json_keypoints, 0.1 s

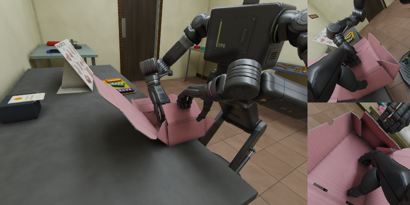R 391 -51 796, 1 1 -100, 8 100 1, 88, tips 16 -5 124, 21 97 126, 4 98 124, -12 99 121, -28 99 105. L 371 101 888, -4 -25 -97, 14 96 -25, 52, tips 15 -14 124, 21 -80 125, 4 -81 126, -12 -81 122, -27 -83 109. Base. Camera 764 412 1143, -52 -74 -43, -83 56 5
{"right": {"points": [389.8, -52.4, 915.9, 386.9, -104.8, 795.4, 395.4, 2.4, 796.5], "thumb": [16.3, -4.7, 124.2], "index": [20.7, 97.2, 125.9], "middle": [3.7, 98.5, 124.5], "ring": [-12.4, 98.6, 121.5], "little": [-28.1, 99.0, 105.1]}, "left": {"points": [375.2, 130.7, 1004.1, 376.1, 135.0, 878.9, 365.8, 66.3, 897.1], "thumb": [15.2, -13.5, 124.2], "index": [21.2, -80.0, 124.8], "middle": [4.1, -80.5, 125.5], "ring": [-12.3, -81.0, 121.6], "little": [-27.5, -83.3, 108.7]}, "base": [0.0, 0.0, 0.000]}

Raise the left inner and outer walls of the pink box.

{"right": {"points": [389.3, -53.1, 906.2, 385.5, -106.3, 786.4, 393.4, -0.8, 786.0], "thumb": [15.5, -2.1, 124.8], "index": [20.7, 96.7, 125.8], "middle": [4.3, 98.1, 125.6], "ring": [-12.3, 99.2, 121.2], "little": [-28.0, 99.3, 105.5]}, "left": {"points": [374.7, 126.9, 990.2, 375.7, 130.6, 864.9, 365.2, 61.3, 883.8], "index": [20.5, -80.6, 125.1], "middle": [3.9, -80.7, 125.2], "ring": [-12.3, -80.7, 121.7], "little": [-27.8, -82.5, 108.5]}, "base": [-0.1, 0.0, 0.000]}
